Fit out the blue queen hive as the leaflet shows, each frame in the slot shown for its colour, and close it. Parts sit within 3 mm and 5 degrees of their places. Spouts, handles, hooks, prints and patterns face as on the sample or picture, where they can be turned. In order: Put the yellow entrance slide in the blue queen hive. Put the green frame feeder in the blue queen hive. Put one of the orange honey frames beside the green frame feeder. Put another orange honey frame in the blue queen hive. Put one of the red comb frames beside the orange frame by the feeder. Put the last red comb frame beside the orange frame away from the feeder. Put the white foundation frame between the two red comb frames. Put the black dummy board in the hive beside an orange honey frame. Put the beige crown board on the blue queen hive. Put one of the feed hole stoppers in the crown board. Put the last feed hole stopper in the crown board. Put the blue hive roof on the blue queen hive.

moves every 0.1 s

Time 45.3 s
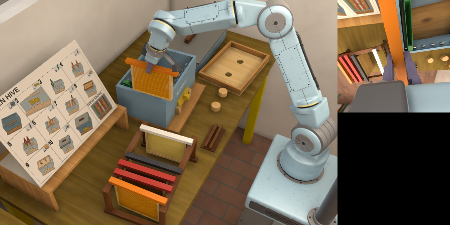C546 R480705503473595512539499592020e573644485

R491500549500501500500
R492500543
R494500536500501500500
R496499524
R497499515501501501500
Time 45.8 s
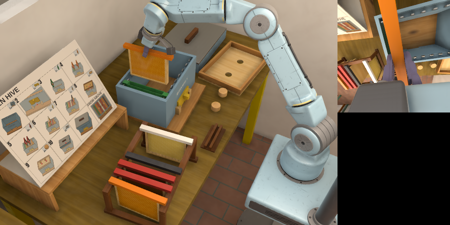C546 R476706525473596512541500591020e568653495

R499499507
hold
hold
hold
R501504499
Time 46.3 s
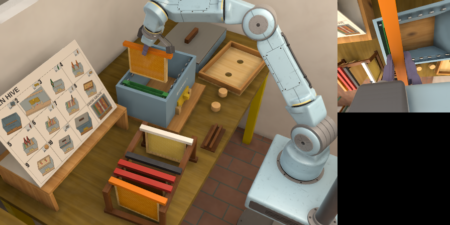C546 R476706527473595513541499591020e567653495

R501511499500501499500
R501519500
R502527499
R502533500499500500500
R501536500
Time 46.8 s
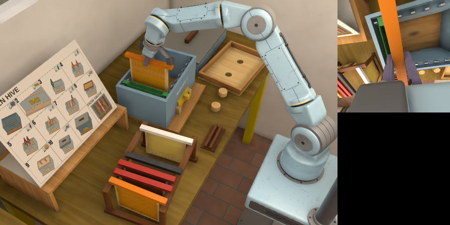C546 R477721527473596512542500591020e567655497

R500537500
R500536499e495510509
R501533499e495510509
R501528500e495509506
R501519499e495507504
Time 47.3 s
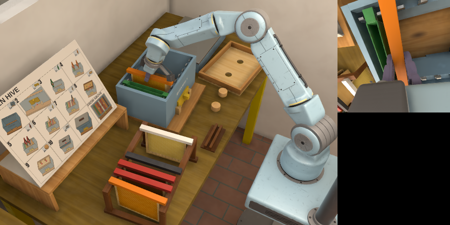C546 R477739527473596512542500591020e564660502

R500512499
R501505500
hold
R500498500
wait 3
R500500500
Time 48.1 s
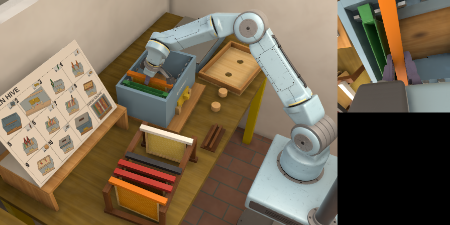C546 R477742526473596512542500591020e563662502

R500503500
R500504500501500500500
R501504500
R501504500
R500505500
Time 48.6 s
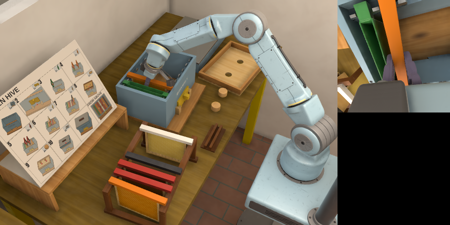C546 R477744527473596513542499591020e562662503

R500505500
R500504500
R501504500
hold
R500500500
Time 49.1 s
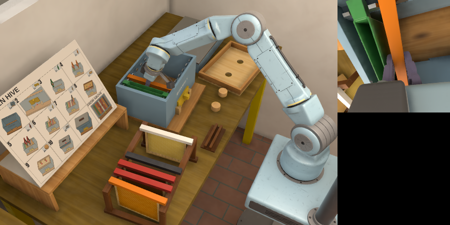C546 R477747527473596513542499591020e562663503

hold
hold
R501500500500500500510
R501500500500500500505
hold
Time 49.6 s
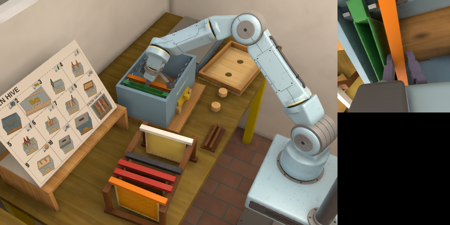C546 R477747527473596513542499591027e562663503

R500501500
hold
hold
hold
R499493499
R499485498
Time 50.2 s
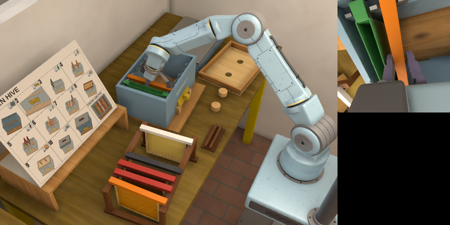C546 R476745526473596513542499591025e562663503

R500474497
R500469496
R500473487
R499481476
R499490463500500500500
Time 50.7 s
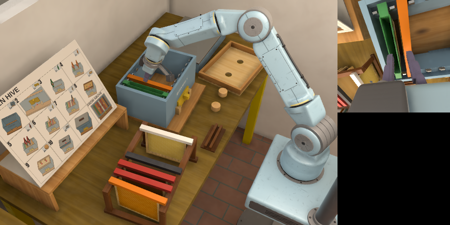C546 R476732519473595513542499591025e564657497

R499495453
R499498448e499487477
R498499447e498489477
R498499447500500501500e497490476
R498499447501499501503
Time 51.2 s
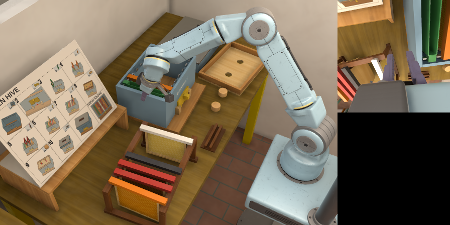C546 R475731490472595513542499591025e564650484

R499499447
R499499447
R499498447
R499498446
R499499447
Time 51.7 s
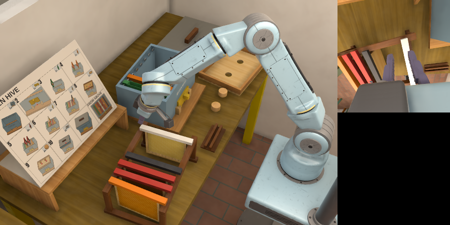C546 R474730460472595514541499591028e561646469

R499499447
R498499447e492502478
R498499447e491503478
R499499447e491503476
R499498447500500501500e491504474
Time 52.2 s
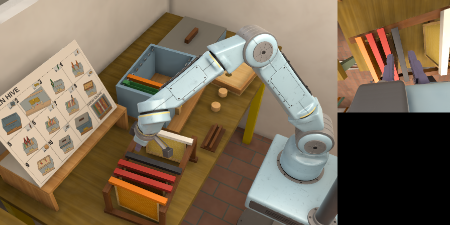C546 R473729431472595514541499591028e556647456

R499499447e491506474
R498499448
R499499454
R499499461
R499500473
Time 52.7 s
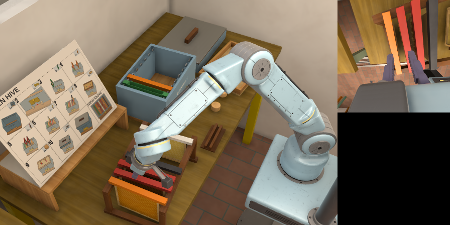C546 R473729408471595514541499591028e551651442

R499500482
R500499492
hold
hold
R499507501500499500500
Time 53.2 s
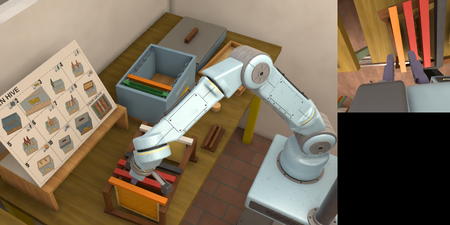C546 R472729403471595514541500591028e550652439

R499515501
R497525501
R496532501
R496536502
R497534502
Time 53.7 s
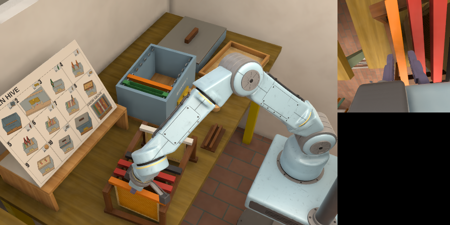C546 R471743404471595514541499591028e545657438

R498525501e489511500
R499516501500500500493e493507501
R501507503e498503502
R502502503
hold
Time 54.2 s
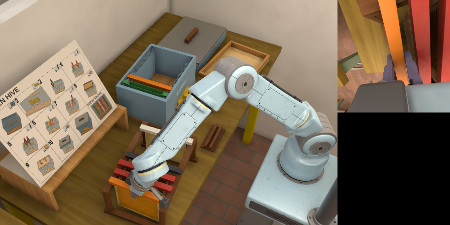C546 R471751405471595513541499591021e542661438

hold
R500500501500500500495
hold
R500500500500500500494
R500500500
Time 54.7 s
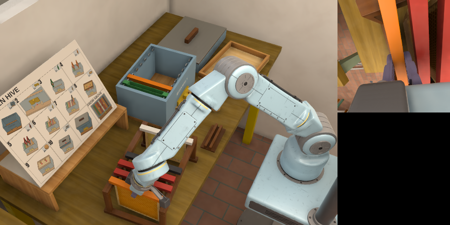C546 R471751405471595513541500591020e542660439

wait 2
R499493501
R499485501
R499473501
R500462500
R500454500
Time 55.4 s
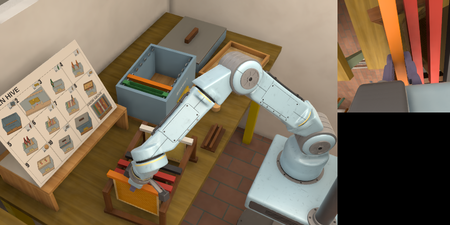C546 R470740405471595513541500591020e546656440

R500449499
R500448499
R501448500
R501453503
R501460509
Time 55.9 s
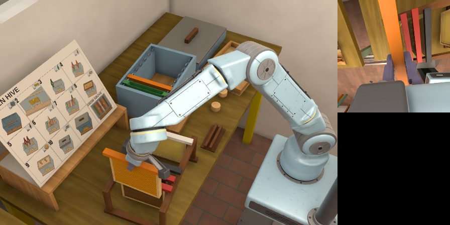C546 R471713406471595513541499591020e554649440

R502472520e510490513
R503483531
R504492542
R506497548
R507499551
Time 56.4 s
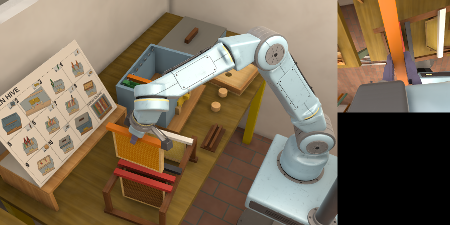C546 R472705421471595513541500591020e561643450

R507500552
R507499551
R507499551
R507499551
R506499552
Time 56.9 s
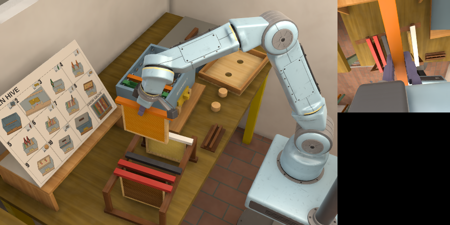C546 R476705449471595513541500591020e570639461

R506499552
R507499551
R507499552e509500521
R507499552e508502522
R506499552
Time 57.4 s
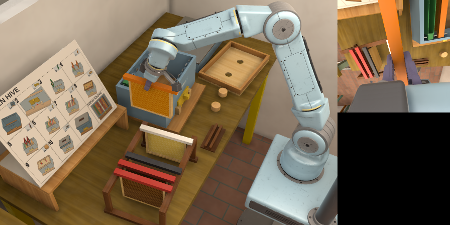C546 R480705481471595513541499591020e575639472

R506499551
R507499551501501500500
R507499551
R507499551
R506500551
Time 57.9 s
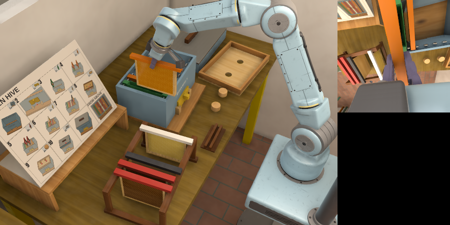C546 R484705509471595514541499591020e576642482

R507499551
R507499551
R507499552
R507500552e499516529
R507500551
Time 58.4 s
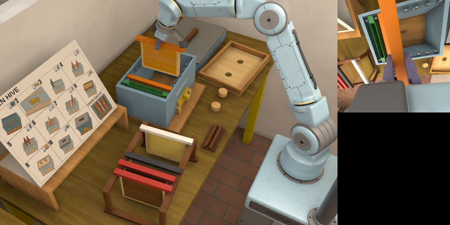C546 R488705537472595514541499591020e576649496

R507500550
R505499544
R505499537
R503499525
R502499515
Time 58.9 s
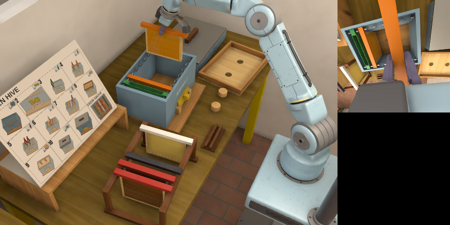C546 R491706560472595514541499591020e573658507

R501499507
hold
hold
hold
R502504499
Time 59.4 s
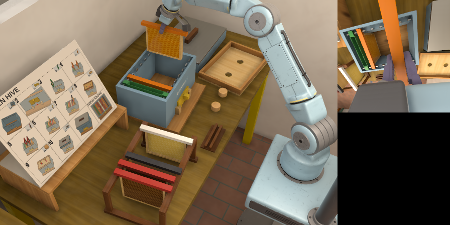C546 R491706561471595515541498591020e573659508

R503511499499500501500
R503519499
R502527499
R501533498
R501537499
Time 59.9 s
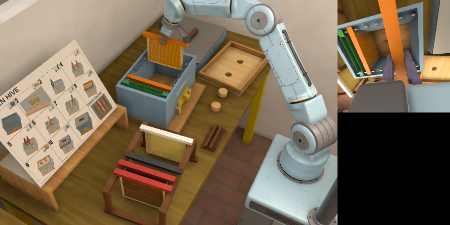C546 R492721561470595514541500591020e575660510

R501537500
R500537500
R500533500
R500529499
R501521499e499508507
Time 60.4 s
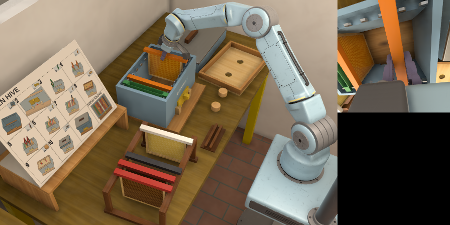C546 R492739561471595513541500591020e573665514

R501512499
R501504500
hold
R500499500
hold
R500499500
R500501500
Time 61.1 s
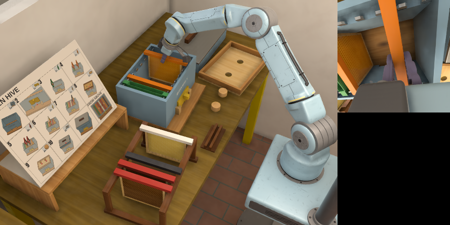C546 R492742561471595514541500591020e573666515

R500504500500501499500
R500505500
R500504500
R501504500
R501504500
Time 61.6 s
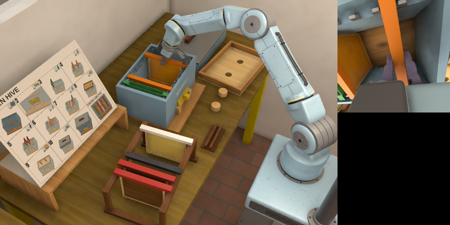C546 R492745561471595514542500591020e572667516

R501504500
R501504500
R500504500
R500503500
hold
hold
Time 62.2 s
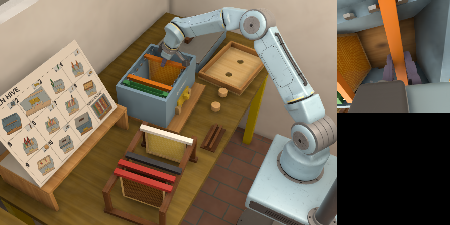C546 R492747561471595514542499591020e572668516

R500501500500500500510
R500501500500500500505
hold
hold
hold
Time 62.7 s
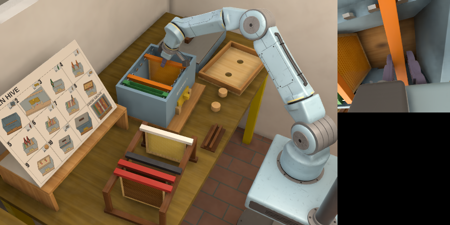C546 R492747561471595514542499591025e572668516

hold
R500493499
R499485498
R499474497
R499468495
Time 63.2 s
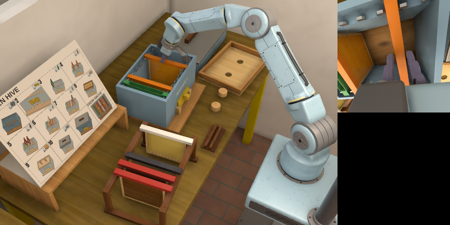C546 R492739560471595514542499591025e572666514

R499472487
R497481476
R496490462
R495496452500499500500
R494498447
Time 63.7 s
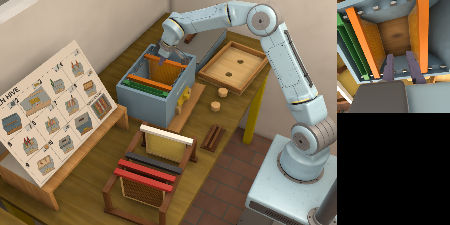C546 R490732542471595514541499591025e574656504

R494499447
R495499446499499500500e499485477
R495499446e498487477
R494498447500499499500e496488475
R494498446
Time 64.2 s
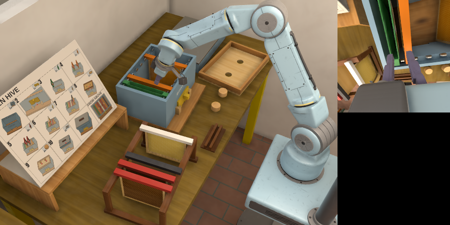C546 R486731512471595513540499592025e572647490

R495499446500499500500
R495498447
R494498446
R494499446500499499503
R494499446
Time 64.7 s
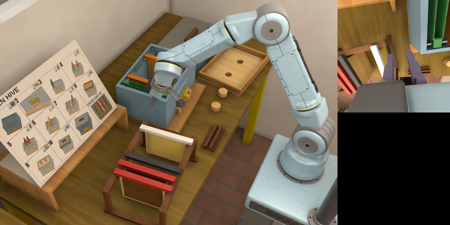C546 R483730482471595513539499592028e569643475

R495499446
R495498447500499500500
R494498447
R494498447e492502481
R494499446499499500500e491503481
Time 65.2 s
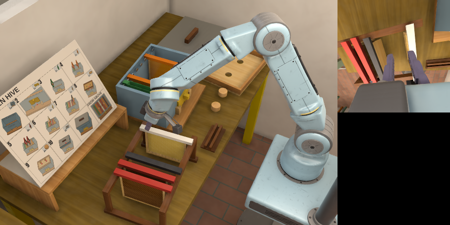C546 R480729453471595513538499593028e565642462

R495499447e490503478
R495499446500499500500e489504477
R494498446
R494499448
R495499453
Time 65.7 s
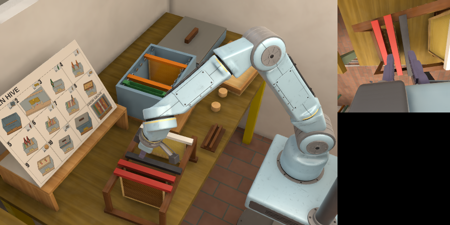C546 R477729424471595512537500593028e559645449

R496499460500499500500
R497499472
R499500482
R499500492
hold
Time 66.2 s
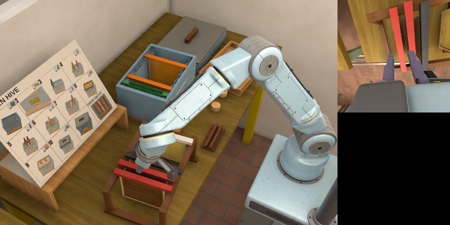C546 R476728412471595512536499593028e556647442

hold
hold
R500506500
R499514500
R498526501
R498534501
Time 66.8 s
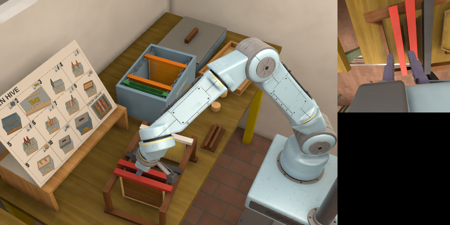C546 R475735413471595512536500593028e553649442

R498536501
R499534500500499500500
R498526500
R499516501500500500493
R501507503
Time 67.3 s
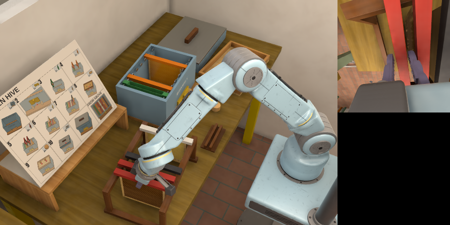C546 R474750413471595512535500594027e547655440

R502502505
hold
hold
R500500500500500500495
hold
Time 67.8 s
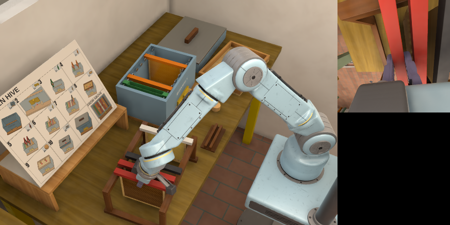C546 R475751414471595512536500593020e547655440

R500500500500500500494
hold
hold
hold
R500493500
R499484500
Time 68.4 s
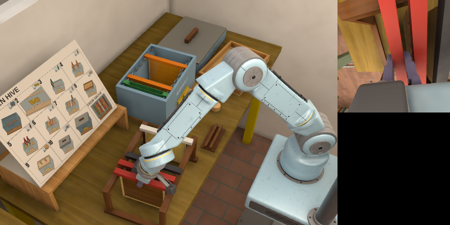C546 R475750414471595512536499593019e548654440

R499471500e510490508
R500460500
R501452501
R500447500
R499446500
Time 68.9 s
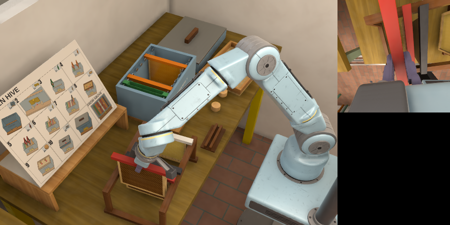C546 R475730414471595512536499593019e556647443

R500448501
R500455506
R500463514
R501478527
R501489539500501500500
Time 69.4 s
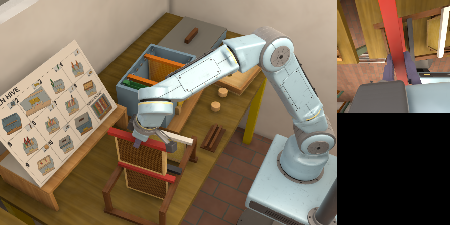C546 R475705421471595512536500593019e563642446

R501496549
R502499552
R503500554500501500500
R502500554
R502501555500501500500e507499523
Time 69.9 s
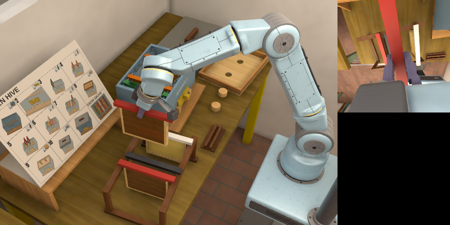C546 R476705446471595512537500593019e569639457

R502501555e506500523
R502500555500501500500e505501521
R502500553e504502520
R502500554501501500500
R502501555
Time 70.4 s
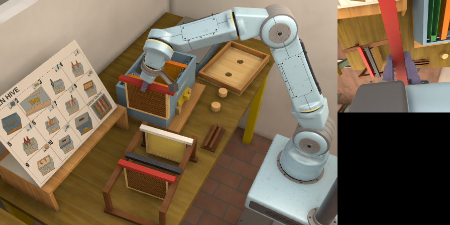C546 R477705476471595512538500592019e572640469

R503501554500501500500
R503500555
R502500555500501500500
R502501553
R502501554500501500500
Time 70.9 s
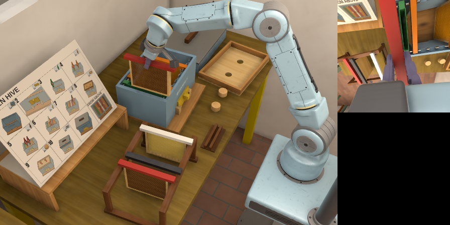C546 R479706509472595513540499592019e571644481

R502500553500502501500
R502500548
R502500540
R501500529
R501500518
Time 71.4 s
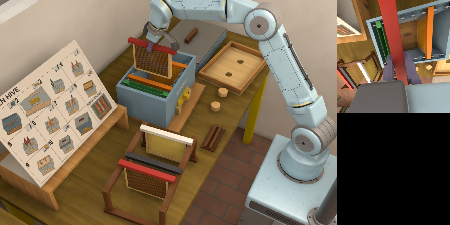C546 R480706533471595513541500591019e568651492

R501500508
hold
hold
hold
hold
R500505499
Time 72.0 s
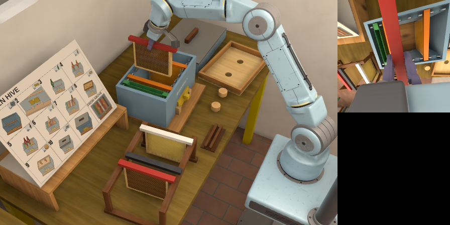C546 R480706535471595513541500591019e568652493

R500512499500501499500
R500520500e499504506
R500528500
R501534500
R501537499
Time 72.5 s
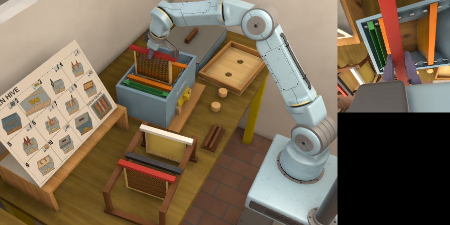C546 R480718535472595514542499591019e567654496

R500538500
R500537501
R500535500
R501529500
R501521500
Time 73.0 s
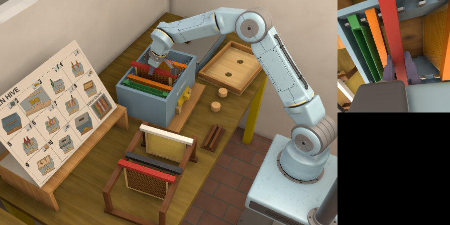C546 R481738535472595513542499591019e564658499

R500513500
R500506499
hold
hold
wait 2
R500501501
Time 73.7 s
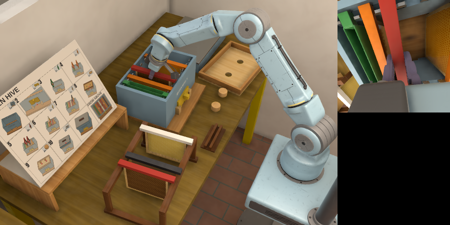C546 R481742535472595514542499591019e563660500

R500503501
R500505500
R500505500
R500505500500499501500
R500505500
